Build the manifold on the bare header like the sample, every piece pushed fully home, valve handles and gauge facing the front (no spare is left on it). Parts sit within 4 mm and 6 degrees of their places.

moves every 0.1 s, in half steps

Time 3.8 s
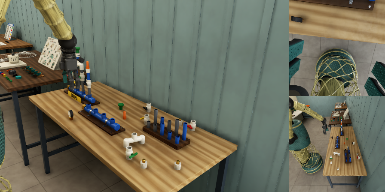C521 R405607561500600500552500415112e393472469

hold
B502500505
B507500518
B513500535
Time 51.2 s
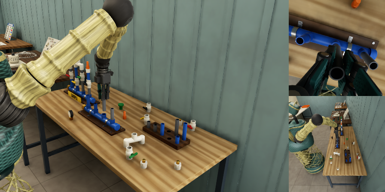C521 R442634593500600500566500425016e474510497

hold
R501500502
hold
R500500500
hold
R499500498
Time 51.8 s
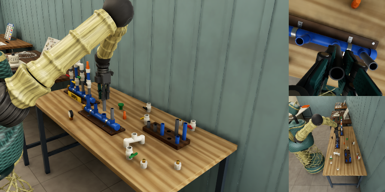C521 R442634593500600500566500425016e474510497

R496508498
R493516500
R493520500
R496518501
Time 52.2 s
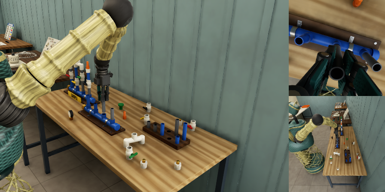C521 R441637593500600500566500425016e474511499

R497516499
R500518500e505510507
R500522500e506512508
R500524500e505512511
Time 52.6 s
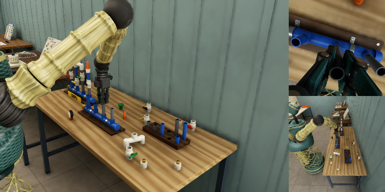C521 R441641593500600500566500425016e474513501

R499526498e502510513
R499532498e502512513
R500532500e502514513
R500526500e502512510
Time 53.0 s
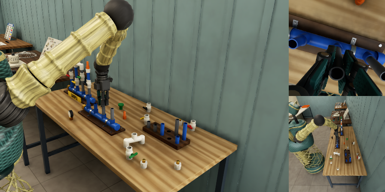C521 R441644593500600500566500425016e474514503

R499526498
hold
R499516498
R499508498
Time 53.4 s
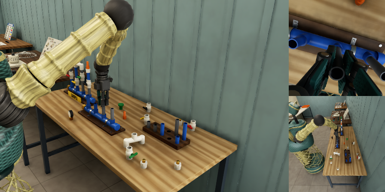C521 R441644593500600500566500425016e474514503

R499506498
hold
hold
R500500500500500500500
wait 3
R500500500500500500540
R500500500500500500540
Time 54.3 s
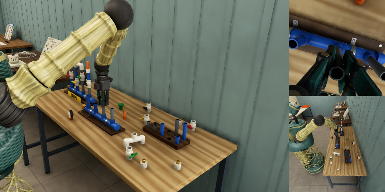C521 R441644593500600500566500425018e474513502

R500500500500500500540
R498500501500500500525
hold
hold
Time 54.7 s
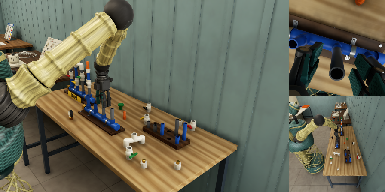C521 R441644593500600500566500425060e474513502

hold
hold
R500486500
R500468500
R499442498e497480471
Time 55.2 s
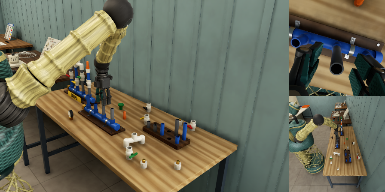C521 R441639593500600501566500425060e474512501

R502426499500502500500e498476462
R524436500500506500500e502482464
R550462502500512500500e509496472
R584494505498518501500e521514478
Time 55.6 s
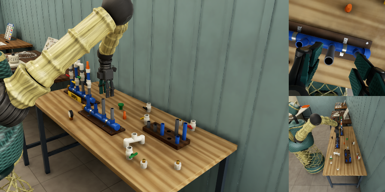C521 R448628593500600501561501421060e474508493

R608518505498520501500e530530484
R620536505500522500500e534538489
R623544505499524498500e533542494
R621548506499524498500e530544501
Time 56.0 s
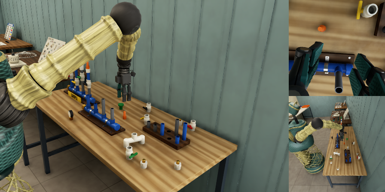C521 R475636595499600500547500412060e481516490

R618552506501522497500e529546504
R614552506502522499500e527546508
R605552505502522499500e525548512
R586552504501518497500e519544514
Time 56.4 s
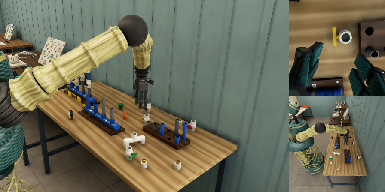C521 R499647596499600500532500405060e488527492

R563548503501514497500
R536536502501510497500
R514524500500506500500
R503512501
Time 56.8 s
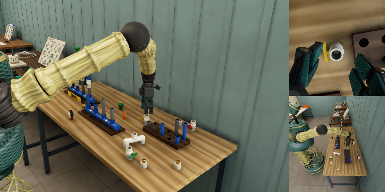C521 R506654596499600500525500403060e490533494

hold
R498500501501500497500
hold
hold
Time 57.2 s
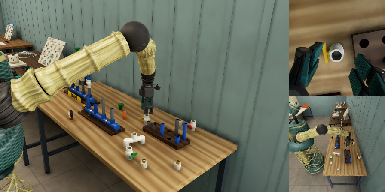C521 R506654596500600500525500403060e490533495

R500512500500500500484
R500524500
R500538500
R498540501e508524512
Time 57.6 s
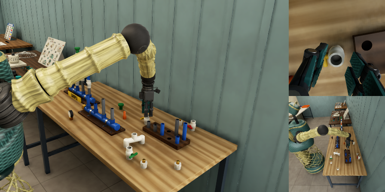C521 R506661596500600500525500403044e490535496

R498534501
R499520498
R499508498
hold
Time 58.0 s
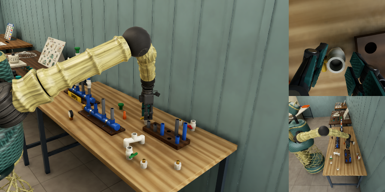C521 R506665596500600500525500403044e491538498

R498500501
hold
R498500501500500500460
R498498501500500500460
R500498500500500500460
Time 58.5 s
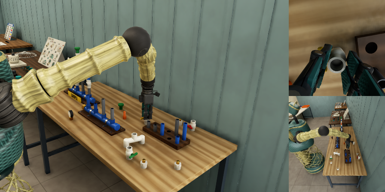C521 R506664596500600500525500403026e491538498

R500498500500500500470
hold
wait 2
R498488501500496500500
R495474503500490500500
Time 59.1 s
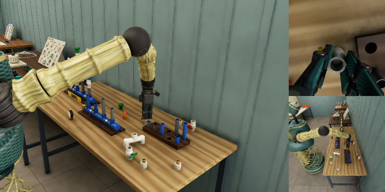C521 R506664596500600500526500404025e491538497

R479458519500478500500
R459446538499466498500e488486511
R437444556499454498500
R421448565500446500500
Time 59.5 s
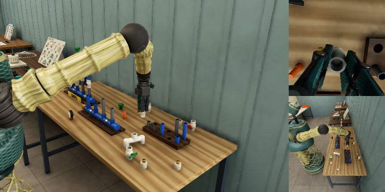C521 R497653604501600500549500413025e488534500

R411452564500444500500e477490540
R403456557500444500500e477492538
R398460546498444501500e475488534
R392460538498444501500e476486531
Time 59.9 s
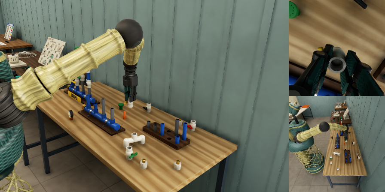C521 R476643616501600500581499442025e483532509

R389460526500444500500e477484523
R388462514501444502500e478480518
R386462501501446502500e481480511
R385462492500446500500e483480507
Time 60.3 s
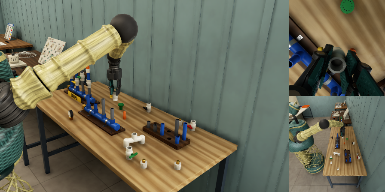C521 R452635620501600500598499481025e477527513

R393470482498448501500
R401478476498452501500
R419492474499460503500
R438500477499468503500e499500503
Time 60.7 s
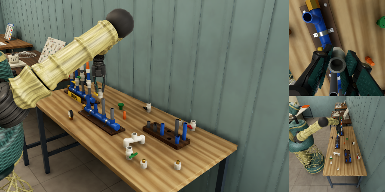C521 R430630615501600500598499517025e474523514

R464508486498478501500e503508505
R483514493500488500500
R493510497
R499502498500498500500
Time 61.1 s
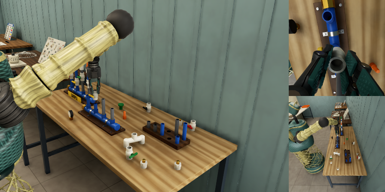C521 R425632613500600500596500528025e474524515

hold
R500500500
R499502498
R502510492
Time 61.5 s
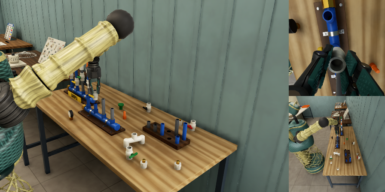C521 R425633613500600500596500529025e474524515

R503518483
R503520486501498502500
R502518492
R499520496
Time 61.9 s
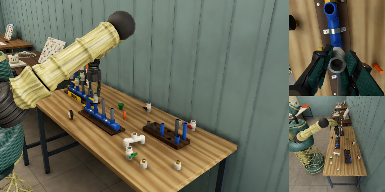C521 R426637610500600500596500530025e476525514

R499522498
R500520500
R500520500
R500518500
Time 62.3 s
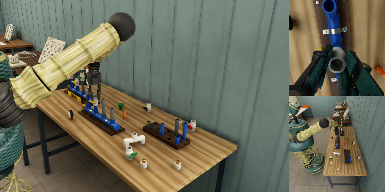C521 R425641610499600500595500530025e476527515

R500516500
R499518498
R499520498
R499516498
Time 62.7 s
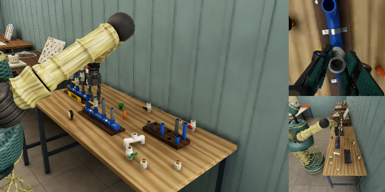C521 R425642610500600501596500530025e475527516

R500512500
R500506500
R500502500
hold
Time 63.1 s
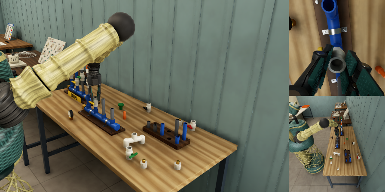C521 R425642610500600500595500530025e475526516

hold
R499502498500500500534
hold
hold
hold
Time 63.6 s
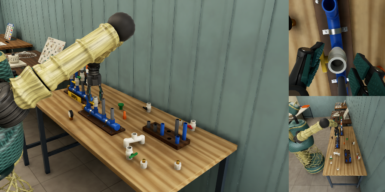C521 R425643610500600500595500530060e475526516

hold
hold
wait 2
R500484500
R501466502
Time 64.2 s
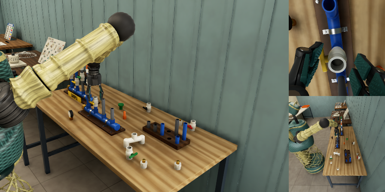C521 R425641610500600500595500530060e475526515

R508450504
R521446510500502500500e505488479
R554460521500504500500e514504481
R588484532500506500500e519518489
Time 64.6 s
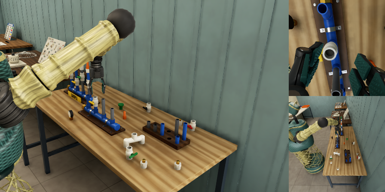C521 R431631612500600501596500528060e476523511

R608506540500506500500e522532497
R616520544499506498500e523542506
R617528543499506498500e521548512
R618530545502506499500e517546515
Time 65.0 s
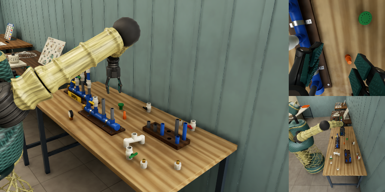C521 R456634621499600500597501524060e481532512

R618530545502506499500e514550520
R618530545501506497500e510552525
R618532545501506497500e508556529
R616534544501508497500e504558534
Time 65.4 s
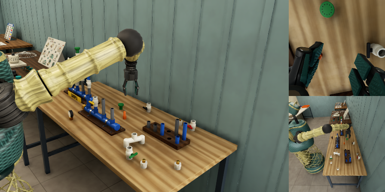C521 R482641631499600499598501519060e484544517

R612536542502506499500
R603538540502506499500
R583538532
R560538524501504497500
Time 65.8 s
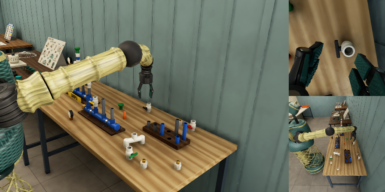C521 R504649639498600499599502515060e483557526

R535530515
R516524509
R503512505e501514502
hold
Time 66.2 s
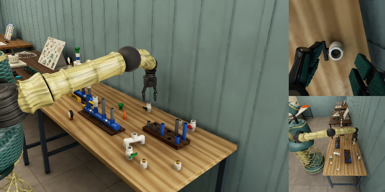C521 R510654641499600500599501514060e482563529

hold
hold
hold
hold
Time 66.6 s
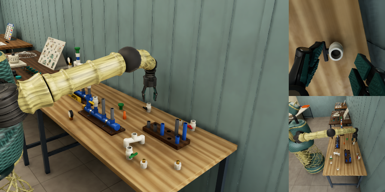C521 R510654641500600500599500514060e482563529

R497512499500500500484
R496524501
R494538502
R497542502
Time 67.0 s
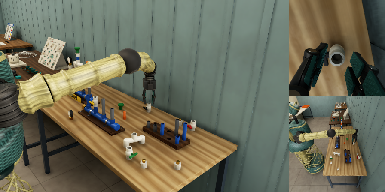C521 R509660642499600500599501514044e482565530

R498536501
R500522500
R500508500
hold
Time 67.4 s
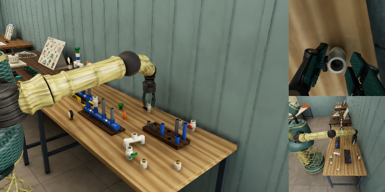C521 R509665642499600500599501514044e482568531

hold
R499500498502500499460
R499498498502500499460
R500498500500500500460
R498498501500500500474
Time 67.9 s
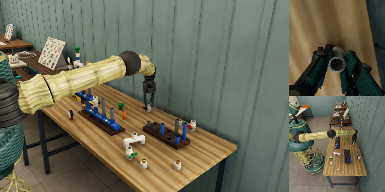C521 R509664642500600500599500514025e482568530

R498500501
hold
hold
hold
R499484498
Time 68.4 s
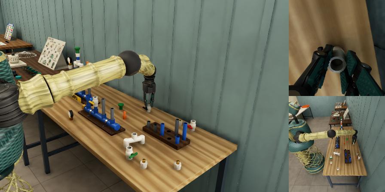C521 R509665642500600500599500514025e482568530

R495468493498498501500
R477448474e514460468
R458436454500496500500e526438446
R442428433500494500500e526418426
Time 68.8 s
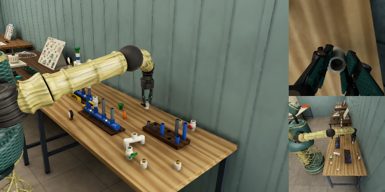C521 R504655636500600500599500516025e485558523

R428430421498494501500e524418418
R421438414498494501500e521424415
R420444409498494501500e517430415
R421446407498494504500e511436417
